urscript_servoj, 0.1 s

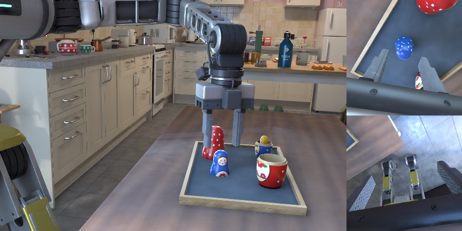R joints 131 32 -101 98 -54 97 -115, 387 -113 1149, 0 0 -100, 0 -100 0, 110. L joints 99 54 -111 100 -87 75 0, 450 268 881, 0 0 -100, 71 71 0, 54. Torso joints 386. Base. Camera 714 -420 1104, -47 85 -23, 87 49 3
servoj([2.2930, 0.5581, -1.7642, 1.7055, -0.9435, 1.6929, -2.0157]) # right
rq_move(0) # right
servoj([1.7224, 0.9417, -1.9375, 1.7505, -1.5221, 1.3131, 0.0033]) # left
rq_move(130) # left
set_torso([0.386])
set_base([0.000, 0.000, 0.0000])

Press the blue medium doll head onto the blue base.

servoj([1.6886, 0.9340, -1.9461, 1.7400, -1.5448, 1.2809, 0.0053]) # left
